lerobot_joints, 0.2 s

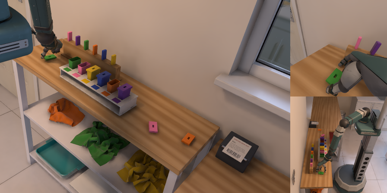R joints -41 90 74 -30 44, 518 439 31, -6 49 -87, 99 12 0, 48, tips 15 3 125, 15 90 126, 7 44 74. Torso joints 936. Camera -194 -680 737, 67 46 -58, 64 -75 15
{"j1.pos": -40.7, "j2.pos": 89.5, "j3.pos": 74.2, "j4.pos": -29.7, "j5.pos": 43.7, "grip.pos": 50, "thumb_x.pos": 15.3, "thumb_y.pos": 3.4, "thumb_z.pos": 124.6, "index_x.pos": 14.7, "index_y.pos": 90.1, "index_z.pos": 125.6, "middle_x.pos": 6.6, "middle_y.pos": 43.5, "middle_z.pos": 73.9, "t1.pos": 935.8}

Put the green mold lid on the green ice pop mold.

{"j1.pos": -40.7, "j2.pos": 90.1, "j3.pos": 73.5, "j4.pos": -29.6, "j5.pos": 43.6, "grip.pos": 50, "thumb_x.pos": 15.2, "thumb_y.pos": 3.5, "thumb_z.pos": 124.7, "index_x.pos": 14.8, "index_y.pos": 90.3, "index_z.pos": 125.6, "middle_x.pos": 6.6, "middle_y.pos": 43.7, "middle_z.pos": 73.4, "t1.pos": 935.8}
